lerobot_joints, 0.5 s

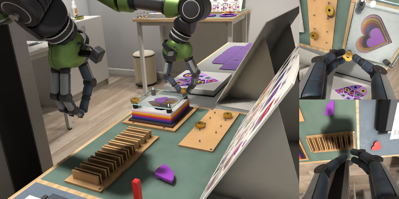R joints 5 -9 106 40 -98 91, 406 -176 172, 0 0 -100, -1 -100 0, 7, tips 0 -13 145, 12 11 146, -12 11 146. L joints 2 7 74 4 -114 5, 451 229 79, 12 0 -99, -98 -13 -12, 15, tips 0 16 144, 12 -17 146, -12 -16 146. Torso joints 827. Base. Camera 850 -637 414, -48 80 -36, 87 49 -8
{"right_j1.pos": 4.7, "right_j2.pos": -8.8, "right_j3.pos": 105.6, "right_j4.pos": 40.4, "right_j5.pos": -97.7, "right_j6.pos": 90.9, "right_grip.pos": 5, "right_thumb_x.pos": 0.0, "right_thumb_y.pos": -12.5, "right_thumb_z.pos": 145.4, "right_index_x.pos": 11.5, "right_index_y.pos": 11.1, "right_index_z.pos": 146.2, "right_middle_x.pos": -11.5, "right_middle_y.pos": 11.2, "right_middle_z.pos": 146.3, "left_j1.pos": 2.3, "left_j2.pos": 6.6, "left_j3.pos": 74.5, "left_j4.pos": 3.7, "left_j5.pos": -114.0, "left_j6.pos": 5.4, "left_grip.pos": 12, "left_thumb_x.pos": 0.0, "left_thumb_y.pos": 15.6, "left_thumb_z.pos": 144.1, "left_index_x.pos": 11.5, "left_index_y.pos": -17.0, "left_index_z.pos": 146.1, "left_middle_x.pos": -11.5, "left_middle_y.pos": -15.9, "left_middle_z.pos": 145.7, "t1.pos": 827.0, "forward.pos": 0.0, "left.pos": 0.0, "turn_left.pos": 0.0}

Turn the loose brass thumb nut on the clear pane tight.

{"right_j1.pos": 4.8, "right_j2.pos": -8.9, "right_j3.pos": 105.7, "right_j4.pos": 40.4, "right_j5.pos": -97.7, "right_j6.pos": 90.9, "right_grip.pos": 5, "right_thumb_x.pos": 0.0, "right_thumb_y.pos": -12.3, "right_thumb_z.pos": 145.1, "right_index_x.pos": 11.5, "right_index_y.pos": 10.3, "right_index_z.pos": 146.2, "right_middle_x.pos": -11.5, "right_middle_y.pos": 10.5, "right_middle_z.pos": 146.3, "left_j1.pos": -7.0, "left_j2.pos": 4.6, "left_j3.pos": 76.2, "left_j4.pos": -33.3, "left_j5.pos": -100.5, "left_j6.pos": -60.2, "left_grip.pos": 0, "left_thumb_x.pos": 0.0, "left_thumb_y.pos": 2.8, "left_thumb_z.pos": 139.2, "left_index_x.pos": 11.5, "left_index_y.pos": -5.7, "left_index_z.pos": 141.9, "left_middle_x.pos": -11.5, "left_middle_y.pos": -5.8, "left_middle_z.pos": 141.8, "t1.pos": 827.1, "forward.pos": 0.1, "left.pos": 0.0, "turn_left.pos": 0.0}
